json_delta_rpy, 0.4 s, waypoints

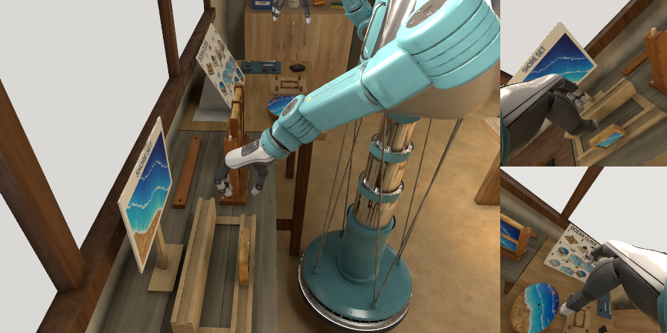R 390 -261 393, 0 0 -100, 100 0 0, 96, tips 15 -12 123, 21 106 124, 4 106 125. L 339 458 234, 6 1 -100, -97 -25 -6, 42, tips 15 -19 124, 21 -76 126, 4 -75 125. Base. Camera 146 1018 761, 23 -75 -62, -96 -29 0

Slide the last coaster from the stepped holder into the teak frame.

{"right": {"position": {"x": 0.2, "y": 0.0, "z": -0.1}}, "left": {"position": {"x": -15.5, "y": 40.9, "z": -76.7}, "rotation": {"roll": -0.1, "pitch": 0.4, "yaw": 0.0}, "grip": 0.44, "thumb": {"thumb_x": 0.1, "thumb_y": -0.6, "thumb_z": 0.0}, "index": {"index_x": 0.0, "index_y": 0.1, "index_z": 0.0}, "middle": {"middle_x": 0.0, "middle_y": -0.2, "middle_z": 0.1}}, "base": {"forward": -0.1, "left": -0.2, "turn_left": 0.0}}
